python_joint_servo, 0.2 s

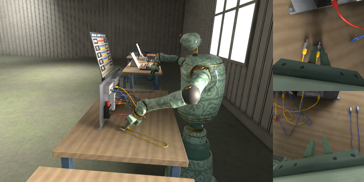R joints 39 90 -21 138 113 -89 53, 385 -327 1066, 39 16 -91, 38 -92 0, 25. L joints 76 71 -95 103 83 -35 13, 518 332 876, 50 -33 -80, -55 -84 0, 13. Torso joints 331. Base. Camera 390 1470 1429, 6 -96 -27, -100 -8 4
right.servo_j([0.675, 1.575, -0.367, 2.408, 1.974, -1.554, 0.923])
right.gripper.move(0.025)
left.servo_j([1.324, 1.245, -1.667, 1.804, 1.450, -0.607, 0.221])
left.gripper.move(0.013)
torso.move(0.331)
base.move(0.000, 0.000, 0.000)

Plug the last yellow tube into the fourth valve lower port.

right.servo_j([0.675, 1.579, -0.368, 2.409, 1.975, -1.550, 0.921])
left.servo_j([1.338, 1.259, -1.659, 1.828, 1.466, -0.636, 0.233])
left.gripper.move(0.000)
base.move(0.000, 0.000, -0.001)
